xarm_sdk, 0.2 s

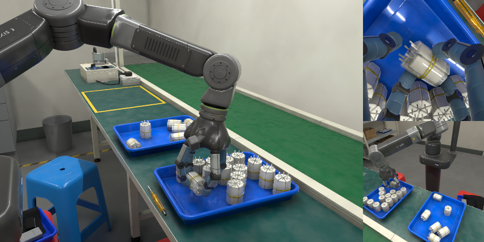R 508 -73 56, -21 1 -98, 7 100 0, 70, tips 0 -43 147, 25 0 148, 0 42 147, -24 0 148. Camera 208 -613 427, 41 85 -35, 90 -43 0
arm.set_servo_cartesian([507.7, -72.8, 55.7, -179.9, -12.0, 175.9])
arm.set_gripper_position(394)
arm.move_thumb(0.0, -43.1, 146.8)
arm.move_index(24.9, 0.3, 147.9)
arm.move_middle(0.0, 42.5, 146.6)
arm.move_ring(-24.4, 0.2, 147.6)

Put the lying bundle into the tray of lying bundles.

arm.set_servo_cartesian([519.9, -37.2, 105.3, -179.9, -11.9, 179.5])
arm.set_gripper_position(395)
arm.move_thumb(0.0, -43.3, 146.9)
arm.move_index(12.4, -0.1, 143.1)
arm.move_middle(0.0, 42.6, 146.9)
arm.move_ring(-12.6, 0.0, 143.3)
